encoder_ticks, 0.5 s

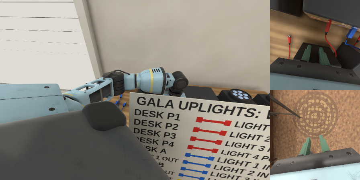R joints -23 64 63 115 -110 93 -152, 328 -614 196, 29 -15 -95, -47 -88 0, 30. L joints 90 38 -70 79 74 -91 82, 571 264 75, -3 -3 -100, 70 -71 0, 27. Torso joints 437. Base. Head 52 40. Camera 149 66 578, 47 60 -64, 79 -62 0
1786,2774,2762,3360,794,3102,323,30,3067,2481,1247,2942,2886,1016,2978,27,437,0,0,2048,2640,2503

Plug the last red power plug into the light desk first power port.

1787,2774,2764,3360,795,3103,322,30,3040,2677,1252,3146,2906,1049,2904,27,436,0,0,2048,2640,2503
